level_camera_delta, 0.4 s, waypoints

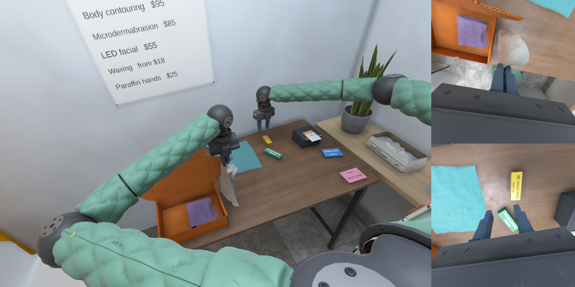R 195 714 970, 0 100 0, 91 0 41, 42. L -28 571 566, 0 100 0, 95 0 30, 3. Base. Camera 856, -7 64 77, 99 12 0

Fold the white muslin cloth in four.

R500500500500500500500 L500522500500500500497 B500500500
